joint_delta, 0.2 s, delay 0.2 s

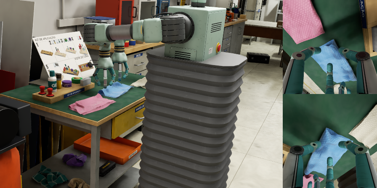R joints 80 35 -97 88 -123 93 19, 526 -202 861, -5 1 -100, -99 -12 5, 54, tips 0 -35 147, 30 17 147, -30 18 147. L joints 81 5 -100 75 -121 93 50, 508 -29 861, -5 1 -100, 99 12 -5, 54, tips 0 35 147, 30 -18 147, -31 -18 147. Torso joints 402. Base. Camera -470 1428 1382, 44 -85 -31, -88 -48 6

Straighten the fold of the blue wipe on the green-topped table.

R500503496493500499488499t500500500i500500500m500500500 L498488501485501499498499t500499500i500500500m500500500 B500500500
